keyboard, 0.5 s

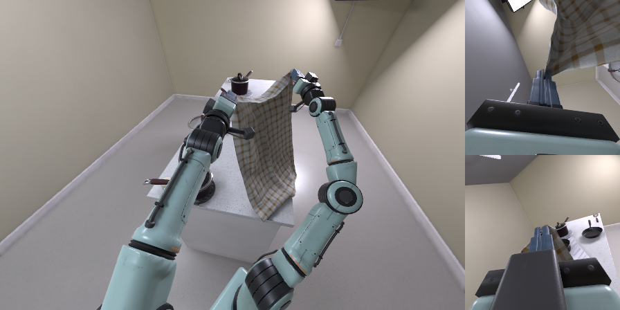R 268 209 717, -19 -20 96, 94 26 24, 2. L -7 205 474, 24 -7 97, -42 89 17, 2. Camera 1623, 0 69 72, 100 0 0

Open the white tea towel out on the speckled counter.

R> a32 f1 w35 i2 e2 j1 L> a30 f3 w36 i7 q4 z2
